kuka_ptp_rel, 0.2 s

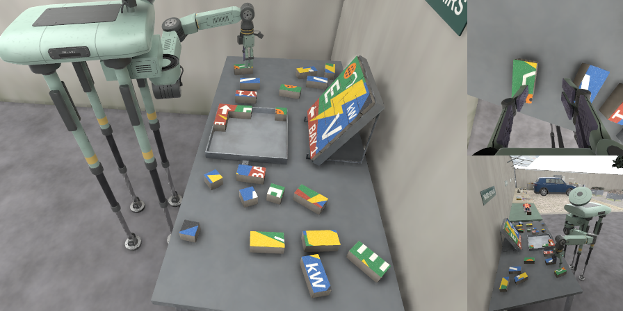R joints -89 102 79 95 77 100 -16, 619 336 94, 0 0 -100, 15 -99 0, 61. Torso joints 570. Base. Camera 373 -1123 858, 8 70 -71, 99 -13 -2

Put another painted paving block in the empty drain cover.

PTP_REL {A1 -0.96, A2 -0.80, A3 0.36, A4 -3.25, A5 1.44, A6 0.38, A7 9.15}
SET_torso({t1 0.8})
